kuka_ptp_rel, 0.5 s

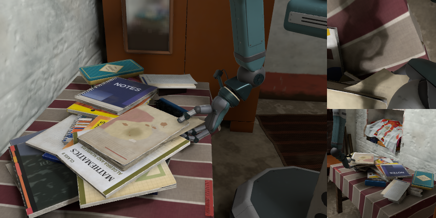R joints -72 74 119 -61 -170, 229 455 666, 41 91 -11, -16 -4 -99, 22, tips 17 32 123, 22 68 126, 5 70 125. Torso joints 619. Camera -323 965 1122, 69 -55 -47, -62 -78 0

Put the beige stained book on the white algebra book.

GRIP(36.2)
SET_thumb({thumb_x 0.0, thumb_y -1.0, thumb_z 0.0})
SET_index({index_x 0.0, index_y -2.3, index_z -0.3})
SET_middle({middle_x -0.7, middle_y -4.2, middle_z 0.0})
